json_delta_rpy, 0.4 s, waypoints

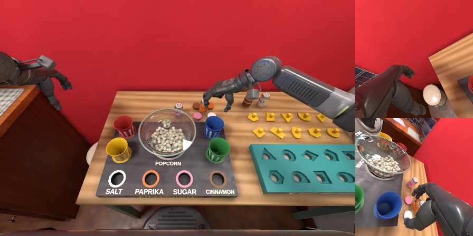R 485 -161 1017, -1 0 -100, 39 92 0, 62, tips 15 9 124, 24 87 126, 6 86 125, -10 40 66, -21 39 59. L 451 400 1109, 0 0 -100, -99 -17 0, 86, tips 15 3 125, 24 -98 125, 6 -97 125, -10 -40 66, -21 -39 59. Base. Head 0 52. Camera 67 1 1472, 62 0 -79, 0 -100 0

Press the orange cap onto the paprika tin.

{"right": {"position": {"x": 100.0, "y": -5.9, "z": -15.4}, "rotation": {"roll": -0.3, "pitch": -0.4, "yaw": -13.2}, "grip": 0.68, "thumb": {"thumb_x": 0.1, "thumb_y": -2.1, "thumb_z": -0.1}, "index": {"index_x": 0.2, "index_y": 0.8, "index_z": 0.0}, "middle": {"middle_x": 0.0, "middle_y": 0.6, "middle_z": 0.1}, "ring": {"ring_x": 0.0, "ring_y": 0.0, "ring_z": 0.4}, "little": {"little_x": -0.4, "little_y": -0.8, "little_z": -0.2}}, "left": {"position": {"x": 0.2, "y": 0.1, "z": -0.1}, "thumb": {"thumb_x": -0.4, "thumb_y": 0.1, "thumb_z": 0.0}, "index": {"index_x": -0.4, "index_y": 0.3, "index_z": 0.3}, "middle": {"middle_x": 0.0, "middle_y": -0.2, "middle_z": 0.0}, "ring": {"ring_x": 0.0, "ring_y": -0.2, "ring_z": -0.1}, "little": {"little_x": 0.3, "little_y": 0.0, "little_z": 0.0}}, "head": {"pan": 0.0, "tilt": -0.1}}
